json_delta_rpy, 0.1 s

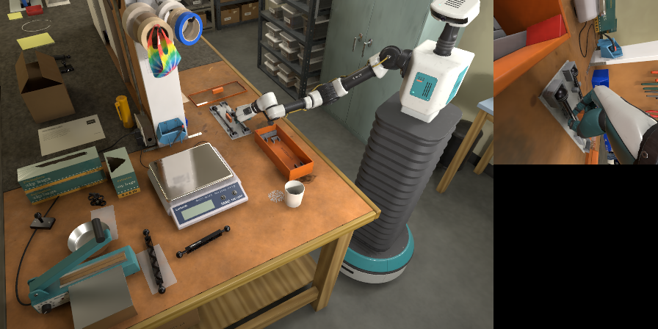R 468 -701 22, -21 -59 -78, 94 -33 0, 0, tips 15 37 124, 16 58 125, 6 44 67, -10 41 59, -22 40 53. Base. Camera 1506 350 1120, -52 -50 -69, -69 72 0

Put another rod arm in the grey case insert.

{}
